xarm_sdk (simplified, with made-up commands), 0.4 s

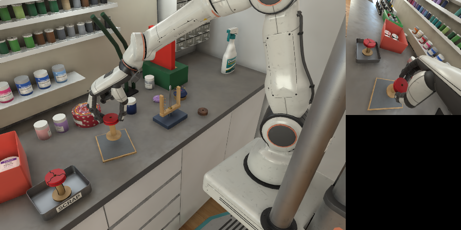R 560 291 142, -1 1 -100, 63 78 0, 48, tips 21 30 177, 34 100 178, 8 100 178, -15 61 80, -31 60 72. Base. Camera -167 607 687, 62 -53 -58, -64 -76 0
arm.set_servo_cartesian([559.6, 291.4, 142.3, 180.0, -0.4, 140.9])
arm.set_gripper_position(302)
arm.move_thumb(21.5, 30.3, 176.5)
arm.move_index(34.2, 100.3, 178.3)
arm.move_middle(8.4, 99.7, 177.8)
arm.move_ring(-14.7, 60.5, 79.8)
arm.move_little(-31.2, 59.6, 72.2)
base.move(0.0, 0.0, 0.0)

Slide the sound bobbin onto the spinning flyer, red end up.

arm.set_servo_cartesian([559.3, 286.5, 236.1, 179.8, -0.4, 134.7])
arm.set_gripper_position(210)
arm.move_thumb(23.5, 53.3, 171.6)
arm.move_index(32.1, 88.3, 175.3)
arm.move_middle(8.6, 88.7, 174.9)
arm.move_ring(-14.6, 61.2, 78.9)
arm.move_little(-30.5, 59.6, 72.0)
